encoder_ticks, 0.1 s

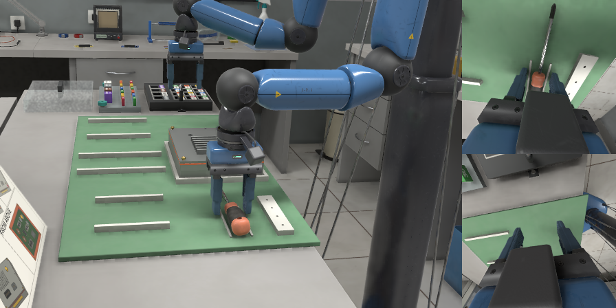R joints 23 3 104 0 -107 67, 419 -363 969, 0 0 -100, -100 0 0, 71. L joints 12 -2 95 0 -93 -102, 414 288 888, 0 0 -100, -100 0 0, 48. Torso joints 832. Base. Camera 637 1238 1342, -21 -92 -34, -98 20 5
2315,2080,3233,2048,832,2805,71,2186,2023,3131,2048,988,883,48,832,0,0,2048

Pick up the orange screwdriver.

2315,2080,3233,2048,832,2805,71,2186,2024,3131,2048,988,883,8,832,0,0,2048
